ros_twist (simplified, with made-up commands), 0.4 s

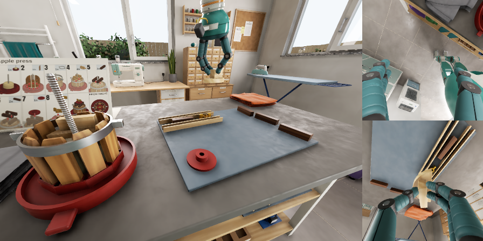R 428 -440 1048, 2 -27 -96, 98 18 -3, 12, tips 0 -15 145, 12 15 146, -12 15 146. L 275 392 1180, 0 0 -100, 0 -100 0, 126, tips 0 75 145, 12 -74 147, -12 -74 147. Base. Head -42 26. Camera 176 -62 1069, 67 -61 -44, -67 -74 0

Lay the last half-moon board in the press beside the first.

right_twist: {linear: {x: 0.028, y: 0.258, z: 0.064}, angular: {x: -0.01, y: 0.00, z: -0.33}}
right_gripper: {position: 0.000}
right_thumb: {thumb_x: 0.000, thumb_y: 0.000, thumb_z: 0.000}
right_index: {index_x: 0.000, index_y: 0.000, index_z: 0.000}
right_middle: {middle_x: 0.000, middle_y: 0.000, middle_z: 0.000}
left_twist: {linear: {x: 0.000, y: 0.000, z: 0.000}, angular: {x: 0.00, y: 0.00, z: 0.00}}
left_gripper: {position: 0.126}
left_thumb: {thumb_x: 0.000, thumb_y: 0.000, thumb_z: 0.000}
left_index: {index_x: 0.000, index_y: 0.000, index_z: 0.000}
left_middle: {middle_x: 0.000, middle_y: 0.000, middle_z: 0.000}
cmd_vel: {linear: {x: 0.000, y: 0.000}, angular: {z: 0.000}}
head: {pan: 0.00, tilt: 0.00}
